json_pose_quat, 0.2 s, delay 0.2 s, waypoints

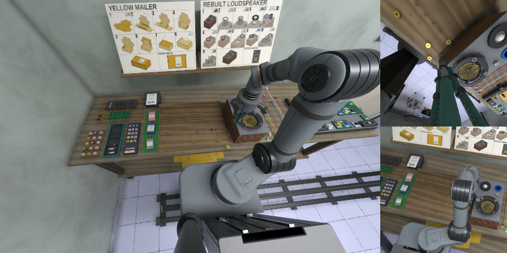R 384 -136 1024, 0 0 -100, 100 -4 0, 16. Base. Camera 8 162 1616, 52 -5 -85, -10 -100 0
{"arm": {"position": [0.384, -0.136, 1.024], "rotation": [0.001, -0.720, -0.694, -0.001], "gripper": 0.016}, "base": [0.000, 0.000, 0.000]}

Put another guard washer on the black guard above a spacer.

{"arm": {"position": [0.376, -0.206, 1.025], "rotation": [-0.001, -0.723, -0.691, 0.002], "gripper": 0.010}}
